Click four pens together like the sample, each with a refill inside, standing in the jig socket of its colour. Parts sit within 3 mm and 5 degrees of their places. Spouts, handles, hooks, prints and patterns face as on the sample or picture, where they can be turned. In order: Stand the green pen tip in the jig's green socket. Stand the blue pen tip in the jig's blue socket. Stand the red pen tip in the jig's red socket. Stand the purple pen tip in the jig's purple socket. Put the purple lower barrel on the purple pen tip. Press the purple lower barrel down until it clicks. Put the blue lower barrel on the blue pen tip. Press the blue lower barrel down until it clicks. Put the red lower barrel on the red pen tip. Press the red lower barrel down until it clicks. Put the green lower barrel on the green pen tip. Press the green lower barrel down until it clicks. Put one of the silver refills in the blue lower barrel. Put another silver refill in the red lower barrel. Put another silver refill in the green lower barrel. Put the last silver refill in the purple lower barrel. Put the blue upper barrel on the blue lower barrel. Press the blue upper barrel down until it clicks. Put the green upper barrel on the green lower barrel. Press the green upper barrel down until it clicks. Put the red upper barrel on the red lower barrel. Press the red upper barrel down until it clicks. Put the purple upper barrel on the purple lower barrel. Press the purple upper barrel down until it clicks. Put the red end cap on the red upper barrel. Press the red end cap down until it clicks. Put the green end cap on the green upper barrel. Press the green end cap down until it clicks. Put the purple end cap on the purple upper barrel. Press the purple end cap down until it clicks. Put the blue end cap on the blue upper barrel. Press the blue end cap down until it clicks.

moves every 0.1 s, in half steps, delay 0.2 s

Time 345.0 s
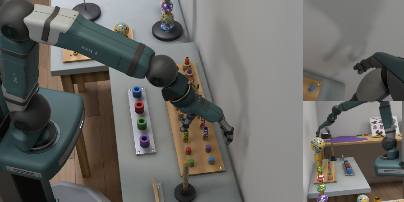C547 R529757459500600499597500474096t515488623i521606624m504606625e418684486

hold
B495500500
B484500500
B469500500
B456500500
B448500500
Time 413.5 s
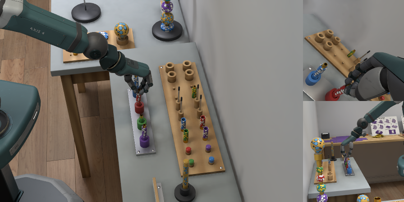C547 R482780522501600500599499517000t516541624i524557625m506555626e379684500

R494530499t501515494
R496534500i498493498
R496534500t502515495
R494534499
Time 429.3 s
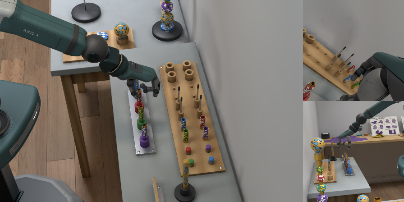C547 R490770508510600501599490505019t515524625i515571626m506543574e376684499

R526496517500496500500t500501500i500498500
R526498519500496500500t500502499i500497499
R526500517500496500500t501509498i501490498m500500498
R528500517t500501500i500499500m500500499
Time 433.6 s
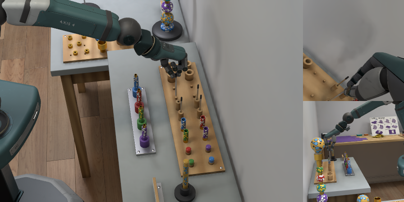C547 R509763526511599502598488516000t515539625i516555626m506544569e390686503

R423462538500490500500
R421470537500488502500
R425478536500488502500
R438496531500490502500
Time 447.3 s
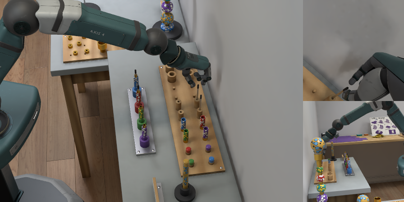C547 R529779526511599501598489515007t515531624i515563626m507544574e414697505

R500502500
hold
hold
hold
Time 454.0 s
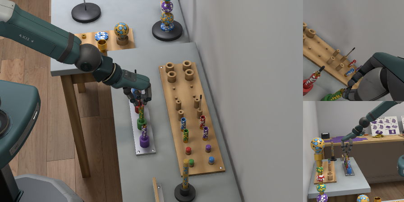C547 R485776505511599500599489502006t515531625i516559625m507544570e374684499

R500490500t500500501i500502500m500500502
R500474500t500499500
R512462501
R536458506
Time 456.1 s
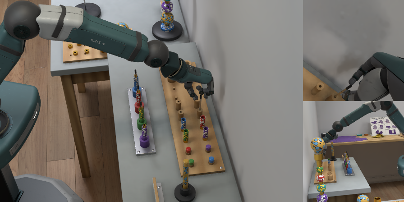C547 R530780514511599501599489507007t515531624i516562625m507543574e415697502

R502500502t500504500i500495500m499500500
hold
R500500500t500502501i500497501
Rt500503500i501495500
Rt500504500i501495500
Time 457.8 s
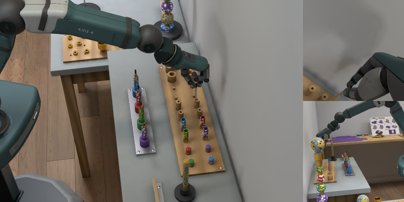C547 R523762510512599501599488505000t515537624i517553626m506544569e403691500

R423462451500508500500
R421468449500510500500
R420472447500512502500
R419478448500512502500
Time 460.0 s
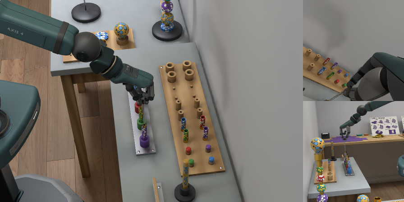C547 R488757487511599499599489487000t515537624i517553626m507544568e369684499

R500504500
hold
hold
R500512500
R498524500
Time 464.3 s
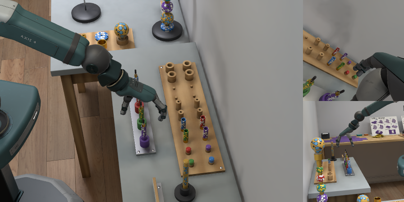C547 R488769487500600500599500487096t515488623i523604625m506603625e377684498

R500498500t500518501i500488500m500488500
R502494500t500517501
R504492502t500513500i500489500m500488500
R507492505t500511500i500488500m500488500
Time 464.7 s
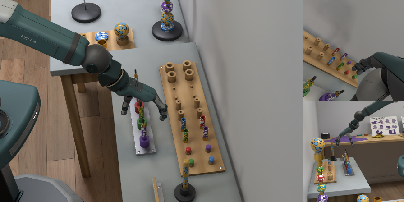C547 R488768487500600500599500487079t516501625i524594625m506596625e377684498

R513494506500498500500t500515500i500487500m500488500
R517498508t500515500i500488500m500488500
R521502510500496500500t500511500i500488500m500488500
R523506511t500509500i500488500m500488500
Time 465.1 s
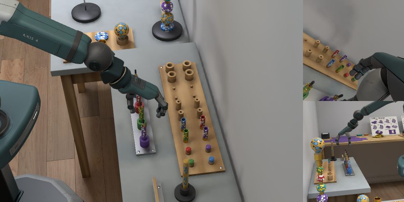C547 R490767489500600500599500489050t515516624i524580625m506582625e379684498

R525508513500496500500t500509500i500488500m500488500
R527510513t500500499i500499500m500499500
R529512513500496500500t500503499i500498499m500498499
R531514514t500499500i500499500m500499500
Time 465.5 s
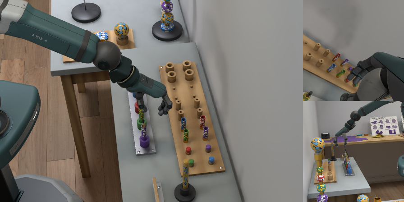C547 R496769491500600500600500491028t515526624i524567626m506569625e385685497

R528514515500496498500t500504500i500496500m500496500
R528516515m500497500
R526518515500498500500t500503500m500496500
R527518513500496500500i500498500m500498500
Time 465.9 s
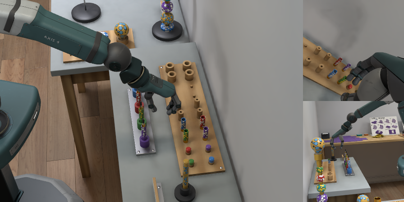C547 R502772494500600500600500494024t516527624i524565625m506567625e391687497

R527518513t500502500
R527518513500498500500t500501500m500499500
R525520513500498500500t500503500i500499500m500498500
R525522513500498498500t499500500i500501500m500499500
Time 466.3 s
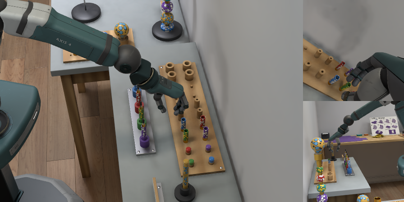C547 R508776497500600500600500496020t516529624i524564625m506565625e398689498

R523524513500498498500
R523524511500498500500m500501500
R521526510500498500500
R517526510500498500500
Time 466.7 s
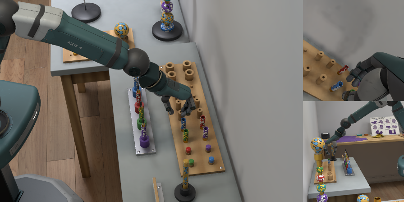C547 R514781500500600500600500498020t515529624i524564625m506564625e405692498

R513524508
R507526505
R504528502
R500532500
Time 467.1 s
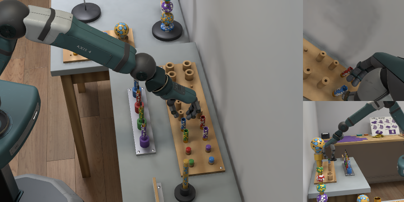C547 R517787501500600500600500499021t515529624i524565625m506565625e409694498

R500526500
R500514500
hold
hold
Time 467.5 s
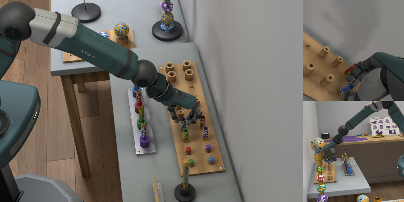C547 R517792501500600500600500499021t515529624i524565625m506565625e412695498

R500500500i500499500m500499500
Rt500504500i500495500m500495500
hold
Rt500504500i500495500m500495500
Rt500504500i500495500m500495500
Ri500495500m500495500
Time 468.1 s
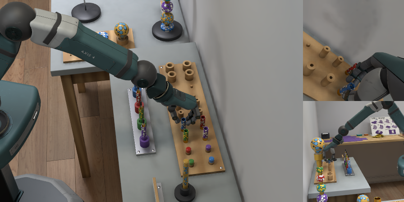C547 R517792501500600500600500499013t515532624i524560625m506561625e412695498

Rt500499500i500494500m500499500
Rt500501499i500499499m500499499
Rt501507498i499498499m500497498
Rt501512497i499497498m500495498
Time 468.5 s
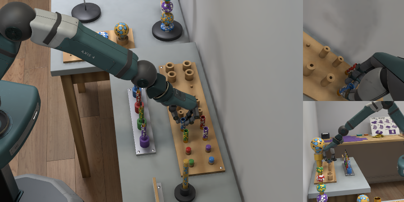C547 R517792501500600500600500499010t515532625i524556626m506558626e412695498

Rt501509498i499497499m500496499
R500494500
R500484500m499496498
R493466507500498500500
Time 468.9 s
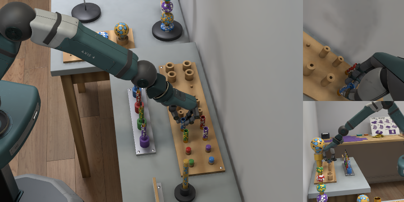C547 R517792501500600500600500499008t515535624i524556625m507558626e412695498

R482450518500496500500
R468442533500492500500
R457440545500490500500
R450442553500490500500
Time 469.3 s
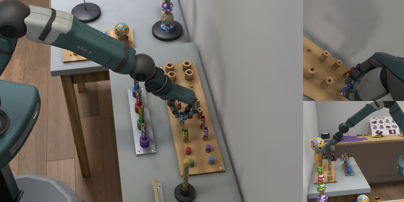C547 R514784504500600500600500501008t515534624i524557625m506557625e405692499

R445446556500488500500t500508497i499495498
R445450560500486500500t500510497m500496498
R445452562500486502500t500511497i499494498m500495498
R443456562500486502500
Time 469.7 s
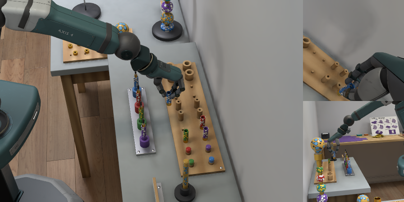C547 R503772515501600500599499510007t515535624i524556625m506557625e391687501

R442458564500486500500
R440464566502484500500
R440470566500484502500
R449486557500486502500
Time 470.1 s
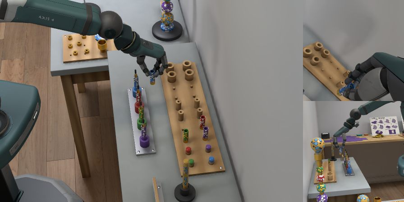C547 R490762528501600500598499521007t515535624i524556625m506557625e378684501

R463504544500488502500
R479514528t501508497i498496498m500495498
R490514513t500507498i499496499m500496499
R497510506
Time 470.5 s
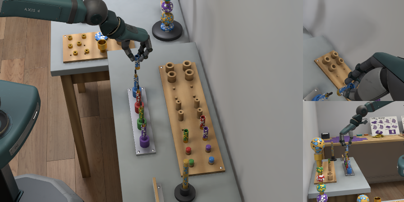C547 R481760538500600500595500531007t515535624i524556625m506557625e373684500

R500506504500500500500i499496499m500496498
hold
R500500500
hold
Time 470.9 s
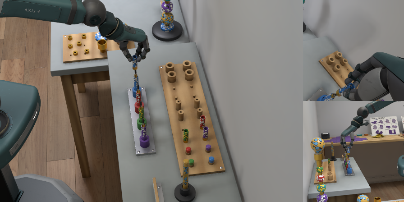C547 R480762540500600500595500531007t515534624i524556626m506557626e374684500

hold
R500502500
R500506500
R500514500
R500522500
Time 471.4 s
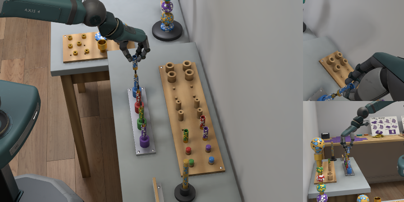C547 R480763540500600500595500531008t515534624i524556626m506557625e374684500

R500530500
R500532500
R500526498
R500518498
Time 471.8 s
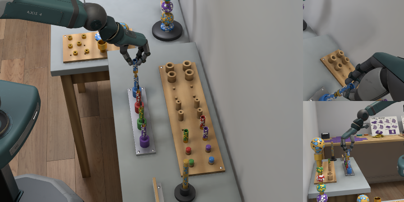C547 R480768540500600500595500531008t515534624i524556626m506557625e376684501

R500508500
R500502500
hold
hold
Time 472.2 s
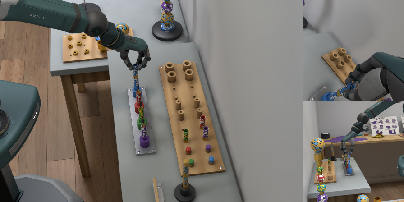C547 R480771540500600500595500531007t515534624i524556626m506557625e377684501

Rt500504499i500498499m500498499
Rt500501500i500500501m500499500
Rt500498500i500502500m500502500
Rt500497500i500503500m500503500
hold
Ri500502500m500502500
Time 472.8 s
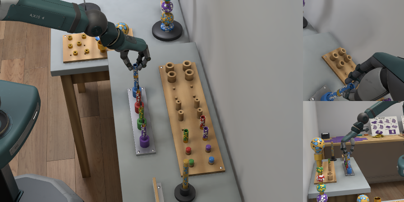C547 R480771539500600500595500531011t515532624i524558626m506559625e377684501

Rt500501500i500503500m500502500
Rt500501500
R500492500500500498500
R500480500500500496500
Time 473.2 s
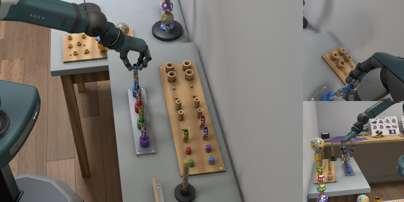C547 R480771539500600500595500531015t515532624i524561626m506562625e377684501

R494474497503500492500
R488480497503500488500
R483488494506500487500
R481498494506500487500
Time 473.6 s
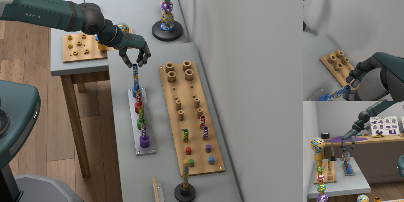C547 R479767539506600502595494531015t515532624i524562626m506562625e372684500

R485502494503500488500
hold
hold
hold
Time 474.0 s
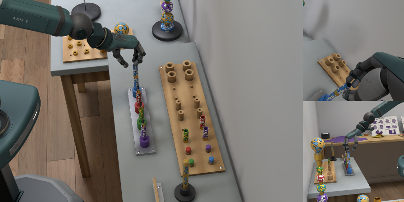C547 R476767538514599504594486531015t515532624i524562626m506562625e366684498

hold
R500506500
R500510500
R500512500
R498516498
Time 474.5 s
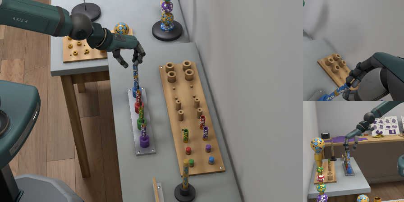C547 R476768538513599504594486531015t515532624i524562626m506562625e367684498

R498524498
R498530498
R498534498
R498538498m500501501
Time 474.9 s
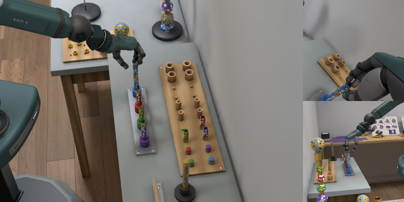C547 R477768538515599505594484531015t515532624i524561625m506561625e367683498

R498538498
hold
Rm500502502
Ri500502501
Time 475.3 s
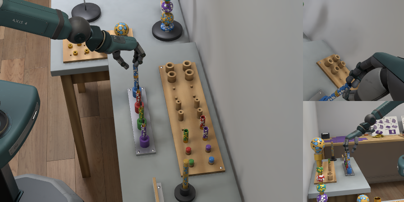C547 R477768539517598506593482531014t515532624i524561625m506561624e367683498

hold
R498530496
R498520496m500502503
R498512498
